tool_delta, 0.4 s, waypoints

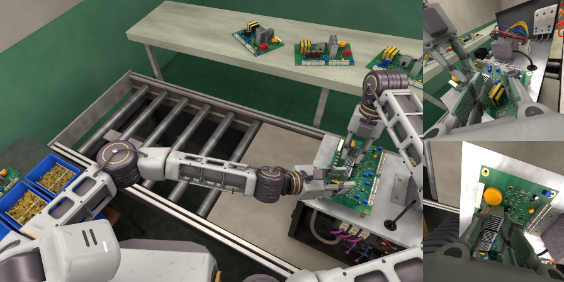R 347 713 479, -12 97 -20, 86 0 -51, 25. L 282 708 384, 92 35 19, 19 1 -98, 35. Camera 1932, -10 78 62, 99 12 0

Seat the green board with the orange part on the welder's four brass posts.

R504500507501495499476 L492498503500495496466
